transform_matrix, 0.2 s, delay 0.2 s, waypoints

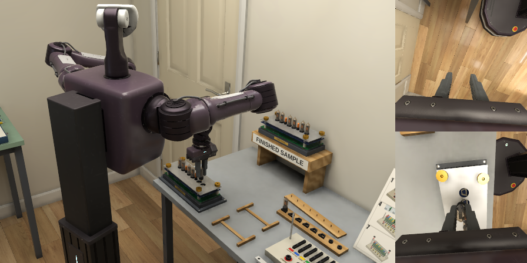R 383 -68 905, 0 0 -100, -96 28 0, 17. L 428 393 962, 0 0 -100, -100 -1 0, 36. Base. Camera -716 -944 1741, 70 57 -42, 63 -77 1
right matrix: -0.275 -0.961 -0.003 0.383 -0.961 0.275 -0.003 -0.068 0.004 0.002 -1.000 0.905; gripper: 0.017
left matrix: 0.012 -1.000 -0.003 0.428 -1.000 -0.012 0.002 0.393 -0.002 0.003 -1.000 0.962; gripper: 0.036
base: 0.000 0.000 0.000

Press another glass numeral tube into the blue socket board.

right matrix: -0.280 -0.960 -0.002 0.375 -0.960 0.280 0.001 -0.065 0.000 0.002 -1.000 0.899; gripper: 0.008
left matrix: 0.009 -1.000 -0.010 0.428 -1.000 -0.009 0.001 0.393 -0.001 0.010 -1.000 0.962
